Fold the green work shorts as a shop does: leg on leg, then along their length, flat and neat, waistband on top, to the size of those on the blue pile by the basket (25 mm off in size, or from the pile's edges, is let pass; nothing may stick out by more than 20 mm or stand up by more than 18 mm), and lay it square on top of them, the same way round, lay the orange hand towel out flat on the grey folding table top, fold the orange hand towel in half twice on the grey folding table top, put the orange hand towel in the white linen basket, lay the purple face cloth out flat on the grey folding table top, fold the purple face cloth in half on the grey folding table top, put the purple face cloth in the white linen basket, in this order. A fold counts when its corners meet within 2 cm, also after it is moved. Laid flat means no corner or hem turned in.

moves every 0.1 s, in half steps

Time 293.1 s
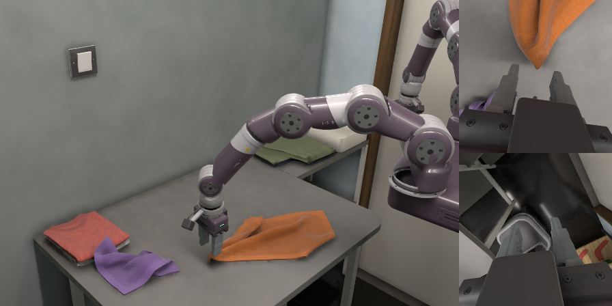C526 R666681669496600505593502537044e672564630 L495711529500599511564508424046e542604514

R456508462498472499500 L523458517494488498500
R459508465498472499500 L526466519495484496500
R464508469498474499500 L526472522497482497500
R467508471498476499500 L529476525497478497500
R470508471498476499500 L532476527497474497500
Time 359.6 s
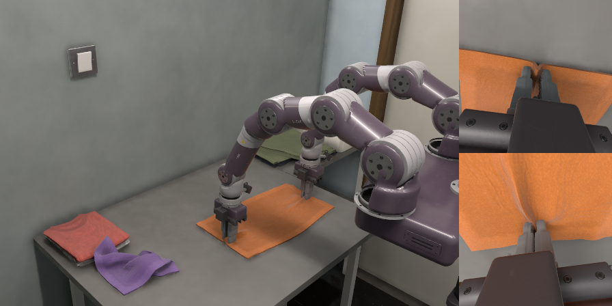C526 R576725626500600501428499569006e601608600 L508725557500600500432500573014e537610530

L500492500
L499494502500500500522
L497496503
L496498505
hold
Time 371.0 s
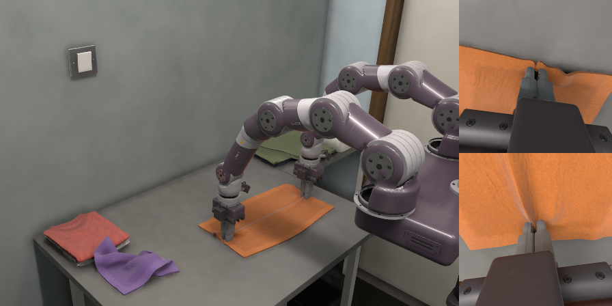C526 R576725626500600501428500569005e601607600 L507726559500600499432501573005e537612530

R501498498500500500507 L501498498500500500508
hold
L500500500500500500497
hold
L501498498
hold
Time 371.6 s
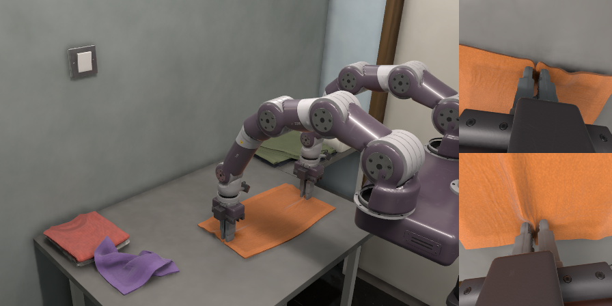C526 R576725626500600500428500569012e601607600 L507726559500600499432501573010e537612530

hold
R501500498500500500494 L501500498500500500495
R501500498500500500494 L501500498500500500495
hold
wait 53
R504494498500500500515 L503496497502500501516
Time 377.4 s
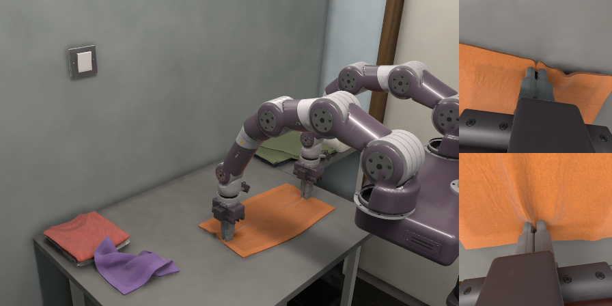C526 R576725626500600500428500569005e601607600 L507726559501600499432501573004e537612530

R504490498500500500535 L504490493503502503537
R503476497 L502476494
R503462497500500500505 L503464497500500500505
R501452498 L501454498
R501448498500500500505 L501448498500500500504
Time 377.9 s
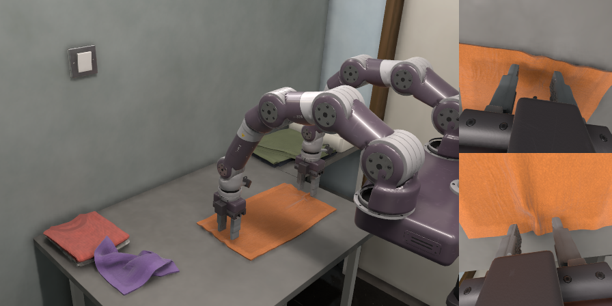C526 R577718625500600500428500569045e602601599 L507719558500600500432499573046e537605529

R501446498 L501446498
R501448498500500500504 L501446498500500500504
R500452500 L500450500
R500458500 L500456500
R501466498 L501466498
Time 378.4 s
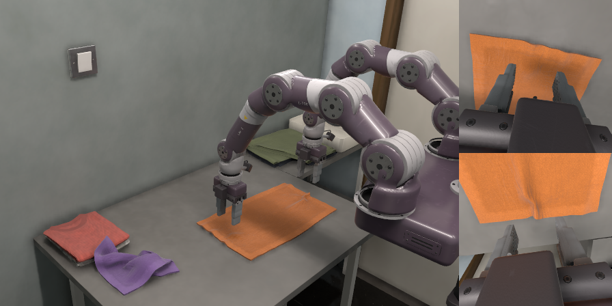C526 R577705626500600501428499569054e604589597 L507706558499600501432499573054e539594528

R501474498 L501476498
R501486498 L501486498
L501494498500500500503
hold
hold
hold
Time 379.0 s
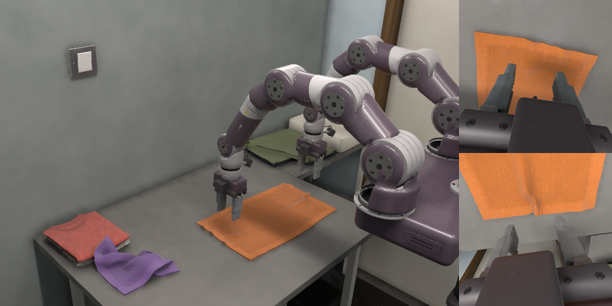C526 R577702626500600501428500569054e605587597 L507703558499600500432499573054e539591527

L501498498500500500503
L501498498500500500503
hold
hold
hold
R501508498 L501508498
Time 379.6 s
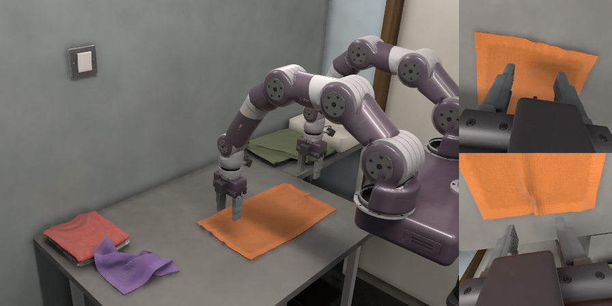C526 R577702626500600501428500569054e605587597 L507703558499600500432499573057e539591527

R501520496500502500500 L502520501
R501532496498506499500 L500534503
R501542496499506502500 L499542504500500500500
R503552497499506502500 L500550503
R503556497 L502554501
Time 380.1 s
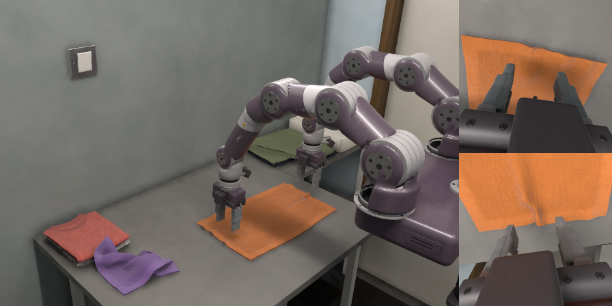C526 R577713625500600499431501573054e603595599 L507714559500600500432500573057e538600529

R504554495 L501554498
R503546497 L501548498
R501536498 L501536498
R501524498 L501524498
R501512498 L501512498
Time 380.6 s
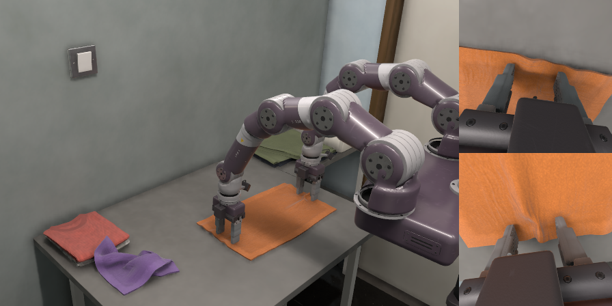C526 R577724625500600499431501573054e602606600 L507725559500600500432500573057e537611530

hold
hold
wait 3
R501500498 L501500498
R501502498 L501504498
R501504498 L501504498
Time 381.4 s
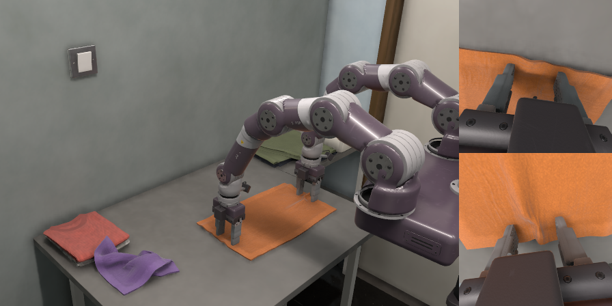C526 R577725625500600499431500573054e602607600 L507726559500600500432500573057e537612530

R501506498 L501504498500500500497
R501506498 L501504498500500500509
R501504498 L501504498
R501506498
R501506498500500500493 L501504498500500500490
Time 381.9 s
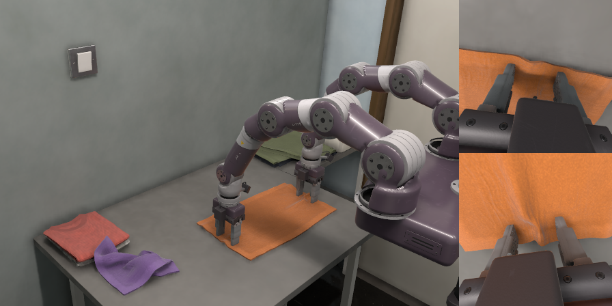C526 R577725625500600500431500573050e602608600 L507726559500600500432500573056e537613530

R501504498 L501504498500500500490
L501506498
L501506498500500500503
R503504497500500500493 L503504497500500500495
hold
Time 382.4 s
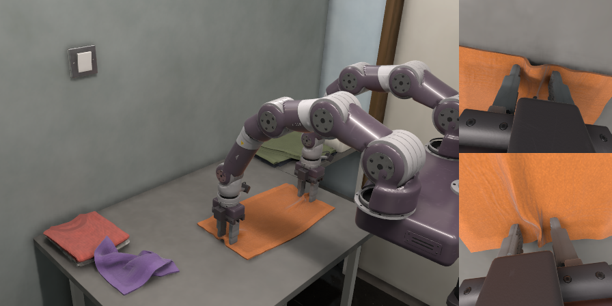C526 R577725625499600500431500573041e602608600 L507726559500600500432500573041e537613530

hold
L503506497
R503506497498500499492 L503506497500500500492
hold
R503504497500500500493 L503504497500500500493
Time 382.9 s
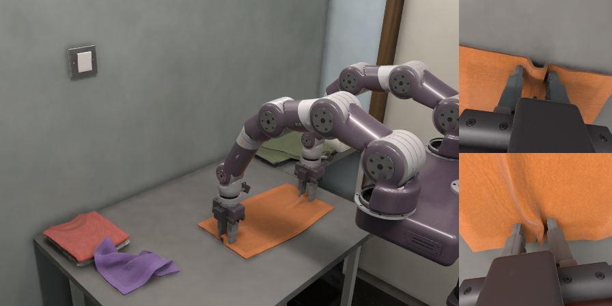C526 R577725625500600500431500573026e602608600 L507726559500600500432500573027e537613530

hold
R503504497498500499493 L503506497500500500493
hold
R501506498500500500492 L503506497500500500492
hold
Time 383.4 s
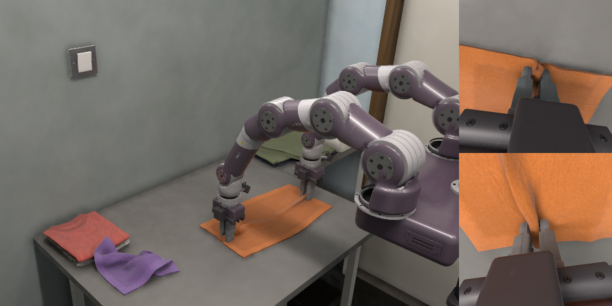C526 R577725625500600500431500573015e602608600 L507726559499600500432499573013e537613530

R503504497500500500493 L503504497498500499495
hold
R501504498498500499494 L501506498
R503504497500500500494
R503506497500500500495
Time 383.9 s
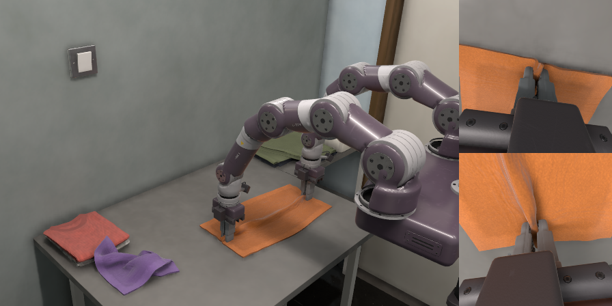C526 R577725625499600500431500573010e602608600 L507726559500600500432500573009e537613530

R503506497500500500495
R503504497498500499495
hold
R501506498
hold
hold
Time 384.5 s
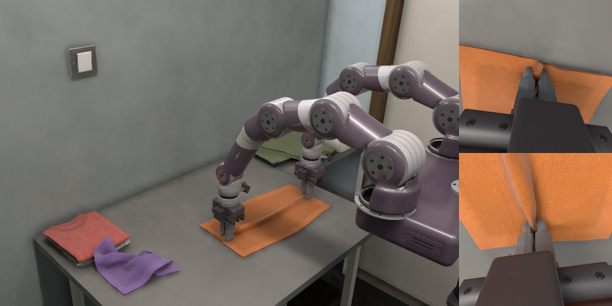C526 R577725625500600499432500573006e602608600 L507726559500600500432500573009e537613530

hold
hold
R501504498
L503504497
hold
hold
hold
L501506498
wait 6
R503506497
L503504497
R501504498
hold
L503506497
hold
hold
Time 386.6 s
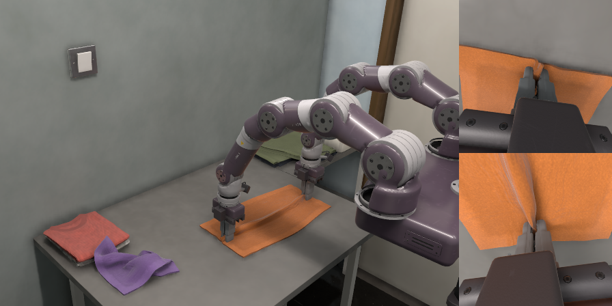C526 R577725625500600499432500573006e602608600 L507726559500600500432500573008e537613530

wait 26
R503498497 L503498497
R503488497 L503488497
R503476500501500498500 L501476498500498500500
R503464500 L501464498
R503456497502500501500 L501456496
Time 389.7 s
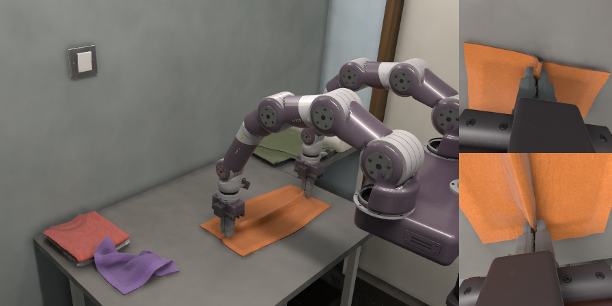C526 R577721625500600500432500573006e602603600 L507722559500600500431500573007e537608530

R503452497 L501450496
R504448498 L503448497
R504446498 L504446495
R504444495 L505444494
R505444494 L507444492
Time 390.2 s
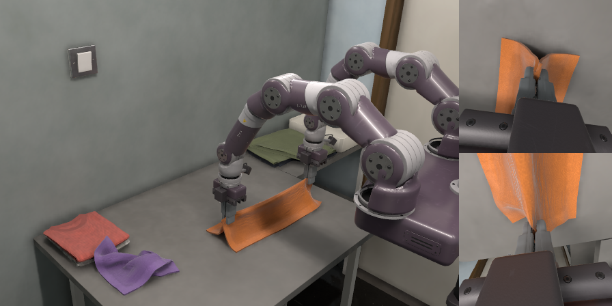C526 R578707624500600500432499573006e604591597 L507708558500600500431500573007e539596528

R507446492 L508446491
R507452492 L508450491
R507460492 L509458489500498500500
R508468491 L510468488
R512476489498498499500 L515478486
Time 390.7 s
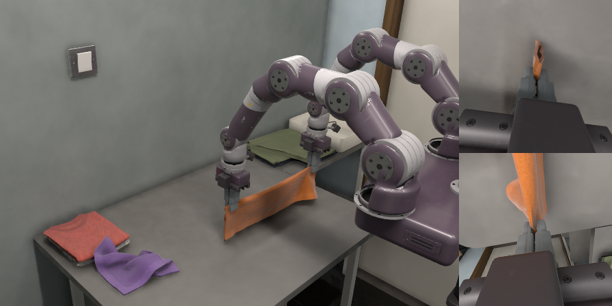C526 R579696623500600500432499573006e607580594 L509696556500600500431499572007e541585525

R515482486 L517484483
R520486483500498500500 L524486481
R528488479 L530486478500498500500
R534488479500498500500 L536488473
R537488476 L540490471498498499500
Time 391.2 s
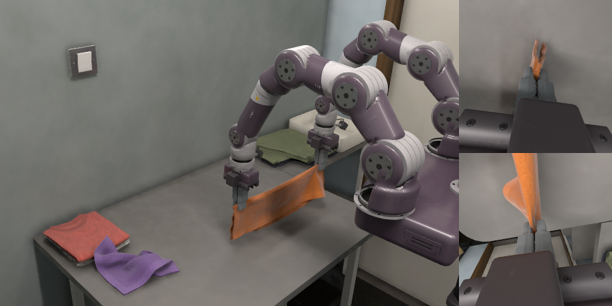C526 R585692618500600500430499572006e610575592 L516693551499600500430499571007e545578522

R539490473500498500500 L545492470
R542492473500496500500 L546492468501498498500
R543492471 L546492465501498498500
R545492470 L547492464500498500500
R543494468 L546494465
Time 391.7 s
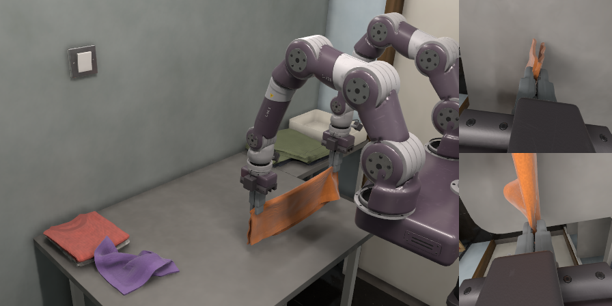C526 R596690611499600500429499571006e616569590 L528691543500600501429499570007e551571519

R542496470500498497500 L544496467498498499500
R539498470 L542498467
R536498470 L539500467
R536498470 L539500467
R536498470 L537500469
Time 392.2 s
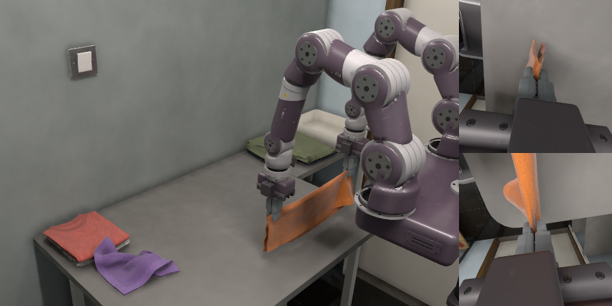C526 R606690604500600500429500570006e619566588 L539691534500600500428500570007e555568517

R536500470 L537500469
R535502469 L536502470
R536502468 L536502468
R536502468 L536502468
R537502466 L536504468
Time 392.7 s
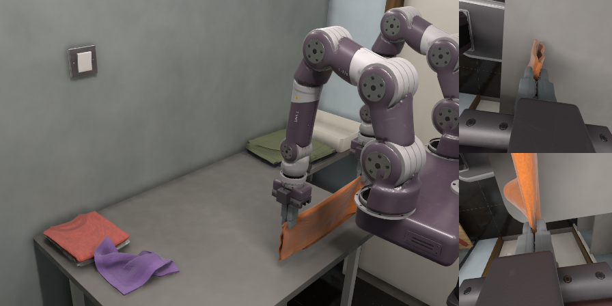C526 R616691596500600500429500570006e623565586 L549691526500600500428500570007e559566515

R537504466 L536506468
R537504466 L536506465
R536504468 L534506466e505502504
R533506468 L532506469
R529506472 L528506474
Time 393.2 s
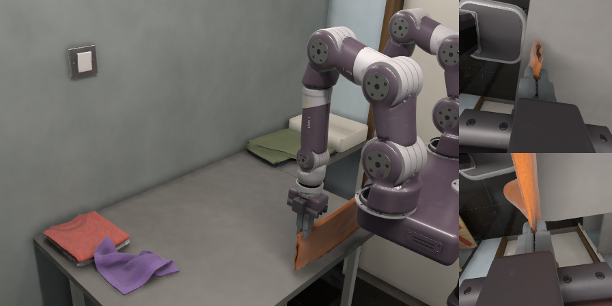C526 R625692587500600500429500570006e628566584 L558693518500600500428500570007e561566515

R522504477 L524506478
R517502483 L517504483
R509502489
R504500495
hold
